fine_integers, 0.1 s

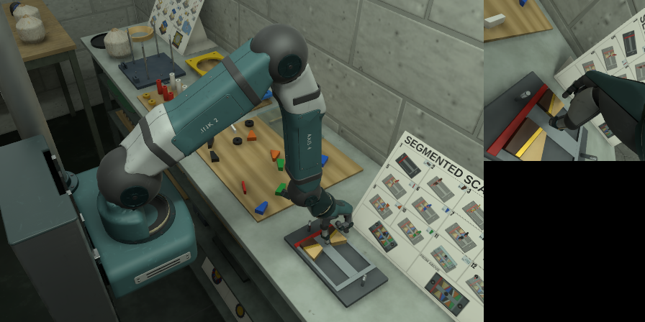R 528 -91 47, 0 -18 -98, 100 3 0, 33, tips 15 14 125, 15 80 126, 6 43 74. Base. Camera -55 -600 939, 38 65 -65, 86 -52 -2
52824,-9117,4664,20979,21573,-1876,3257,1475,1394,12474,1507,7959,12563,643,4343,7390,0,0,0

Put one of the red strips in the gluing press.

51467,-7274,7661,20188,22064,-1956,3241,1476,1406,12476,1513,7948,12562,644,4348,7427,1,1,6
